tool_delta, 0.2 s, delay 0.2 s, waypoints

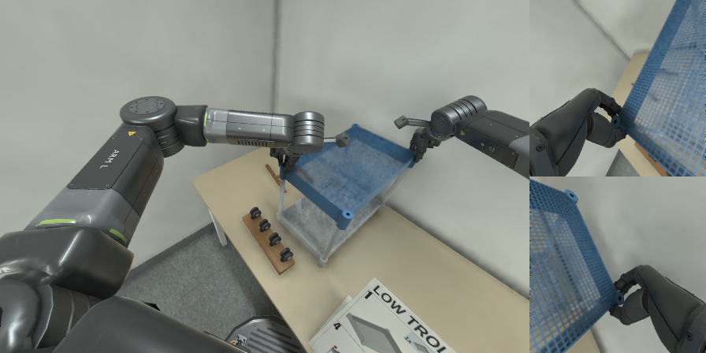R 506 406 499, 20 98 -5, 38 -3 93, 17, tips 15 29 124, 24 62 126, 5 60 125, -10 43 56, -22 42 51. L 61 408 446, -13 99 2, 13 3 -99, 17, tips 15 -29 124, 24 -60 125, 6 -62 125, -10 -43 56, -22 -42 51. Base. Head 19 45. Camera 723, 0 71 70, 100 0 0

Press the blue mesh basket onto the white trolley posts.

R501502500502500501486t502518494i498489496m501492496r500499500l501500500 L500498500499499500486t507479493i498509497m500510496r500500500l501501500 B500500501
